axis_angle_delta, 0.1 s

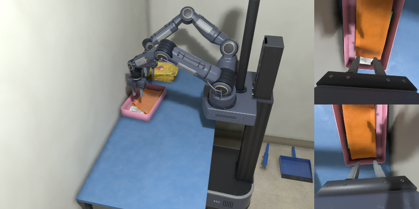R 575 -117 162, 1 3 -100, 100 -8 1, 40. L 588 88 137, 0 -3 -100, -100 8 0, 40. Base. Camera 34 1455 1159, 24 -76 -60, -96 -28 -3

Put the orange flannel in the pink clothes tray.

right position: -0.2 -0.1 0.1
left position: 0.0 -0.1 -0.1; rotation: -0.01 0.16 -0.99 0.3
